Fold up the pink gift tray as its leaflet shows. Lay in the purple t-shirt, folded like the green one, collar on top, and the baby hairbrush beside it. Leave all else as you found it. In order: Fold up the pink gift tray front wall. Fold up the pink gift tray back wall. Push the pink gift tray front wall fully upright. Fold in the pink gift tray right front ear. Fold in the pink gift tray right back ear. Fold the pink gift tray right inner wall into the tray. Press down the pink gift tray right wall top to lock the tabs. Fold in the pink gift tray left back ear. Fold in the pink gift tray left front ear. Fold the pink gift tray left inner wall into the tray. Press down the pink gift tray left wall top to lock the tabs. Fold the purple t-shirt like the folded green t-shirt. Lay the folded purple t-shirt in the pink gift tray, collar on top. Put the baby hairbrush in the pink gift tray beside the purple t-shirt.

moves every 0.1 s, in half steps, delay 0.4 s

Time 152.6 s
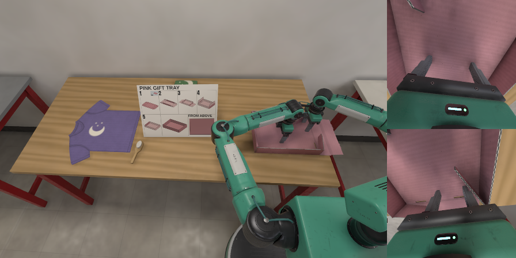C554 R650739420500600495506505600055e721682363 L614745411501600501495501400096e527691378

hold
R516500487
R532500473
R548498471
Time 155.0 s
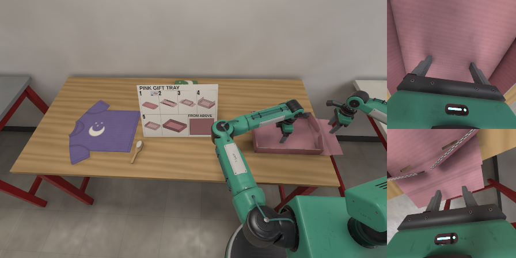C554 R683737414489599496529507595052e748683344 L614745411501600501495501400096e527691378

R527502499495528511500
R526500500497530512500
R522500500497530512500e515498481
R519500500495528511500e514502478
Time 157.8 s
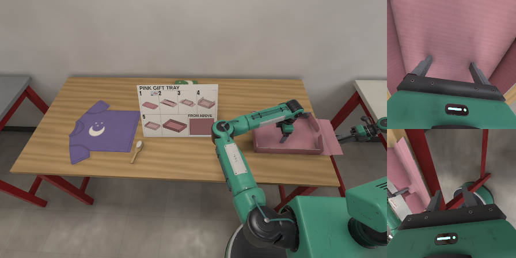C554 R699755405429570503570571497052e765698316 L614745411501600501495501400096e527691378

R465478503
R482462502
R490450501499502497500
R487448501499500494500 L499528497
R482446502498500492500
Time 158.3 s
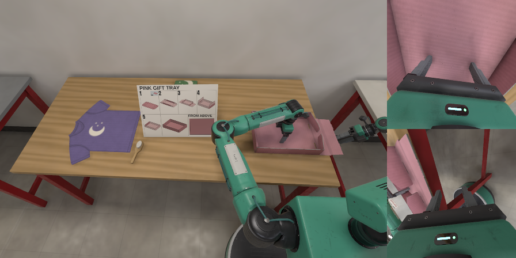C554 R695754405429570503570571497052e765698317 L614745411501600501495501400096e527691378

R477444502499500487500e496472514
R472442503499500483500e492462523
R467442502498500477500e486462532
R462446504498500474500
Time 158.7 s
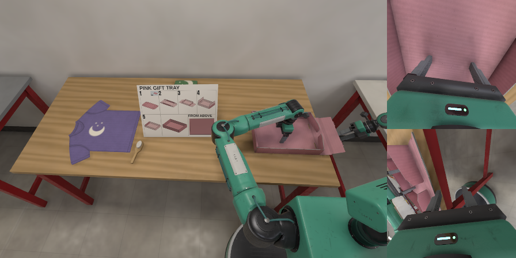C554 R692745406430572504572570497052e765695318 L614745411501600501495501400096e527691378

R457448503499500473500
R452452504499500473500
R447458504499500473500
R446472503499500476500
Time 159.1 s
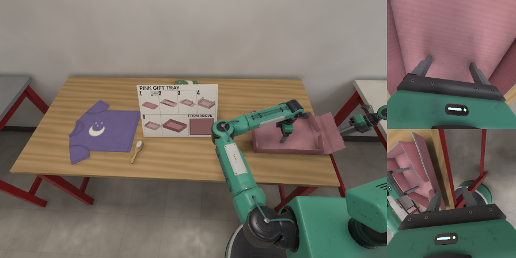C554 R687734406440580503580560496052e763688322 L614745411501600501495501400096e527691378

R446482503498500477500
R447490504498500482500e457470551
R450496503498498484500
R457500503499500490500
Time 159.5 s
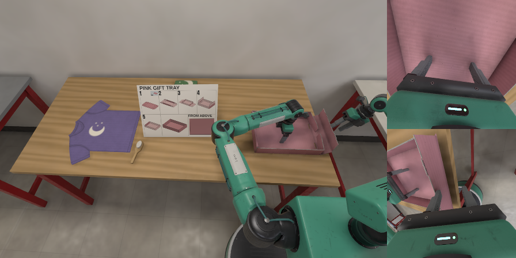C554 R678724406458591502590543495052e758681331 L614745411501600501495501400096e527691378

R460502502500500493500
R466508501
R470516502
R474522502499500497500
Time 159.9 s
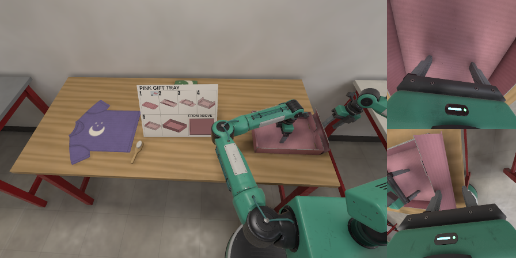C554 R668721407471596502595529495052e750674341 L614745411501600501495501400096e527691378

R477524502498500496500
R480526501497500493500
R483530501499500490500
R488530500499500487500
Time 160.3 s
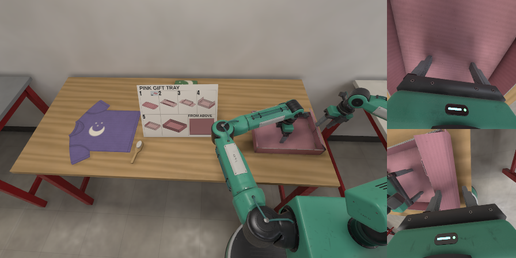C554 R660722407474596502596527495053e745674345 L614745411501600501495501400096e527691378

R491528499498498489500
R496526499498498489500
R498526499499500487500
R500526500498500484500
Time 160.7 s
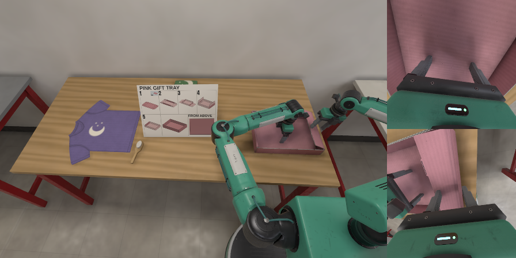C554 R656726407478597502597523495053e741675349 L614745411501600501495501400096e527691378

R503524499498500484500e481492514
R503518499
hold
hold
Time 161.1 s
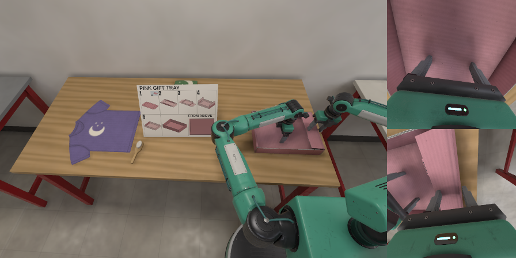C554 R655731408486599501599514495052e738675352 L614745411501600501495501400096e527691378

hold
R503516499499500494495
R503526499498500492500
R503524499499500494495
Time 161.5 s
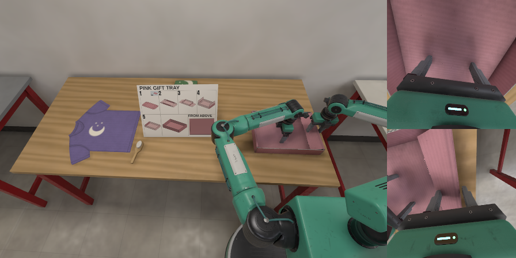C554 R655734408492600501600508495052e735673354 L614745411501600501495501400096e527691378

hold
hold
hold
hold
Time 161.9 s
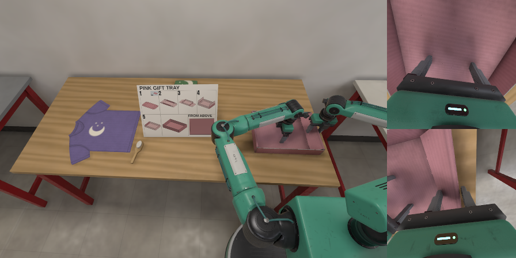C554 R655736408495600501600505495043e734674355 L614745411501600501495501400096e527691378

hold
R508516498499500494495
R513526499498500492500
R510530499497500493500
R507528500498500496495
R504522501
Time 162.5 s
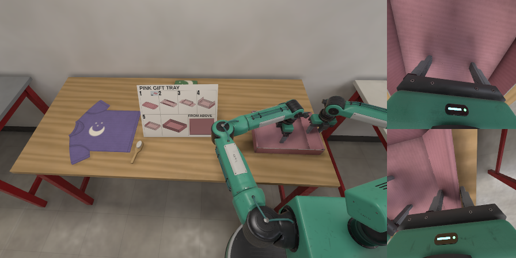C554 R655737408496600501600505495043e734674355 L614745411501600501495501400096e527691378

R503516499501500498496
R503510499
R503508499498500499497
R503506499
